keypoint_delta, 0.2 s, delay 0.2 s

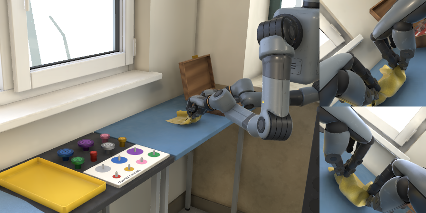R 201 571 1762, -46 88 12, -85 -48 22, 0, tips 16 39 124, 24 52 125, 6 45 121, -14 43 56. L 163 569 1694, -30 87 38, 52 48 -70, 0, tips 14 -40 123, 24 -49 125, 6 -52 124, -14 -43 57. Base. Camera 618, 1 30 95, 100 -3 0

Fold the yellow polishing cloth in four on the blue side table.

R523518484515506491514509491t503520492i499486494m500498499r500500500 L523517485516508489514511490t510461477i498522488m500517489r500500500 B500500500
